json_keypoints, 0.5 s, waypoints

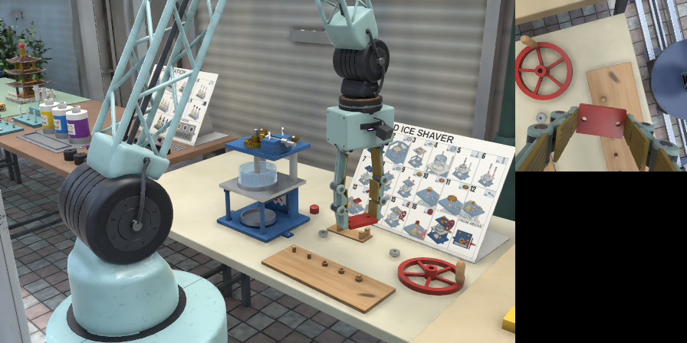R -74 -539 174, -3 0 -100, 39 92 -1, 71. Base. Camera -679 415 686, 65 -68 -35, -73 -68 -3
{"arm": {"points": [-70.5, -539.3, 293.8, -91.4, -581.4, 174.4, -55.9, -497.5, 173.3]}, "base": [0.0, 0.0, 0.000]}

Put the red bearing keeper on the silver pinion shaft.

{"arm": {"points": [81.4, -577.0, 397.3, 75.6, -617.2, 277.2, 88.3, -536.7, 277.3]}, "base": [-0.2, 0.0, 0.000]}
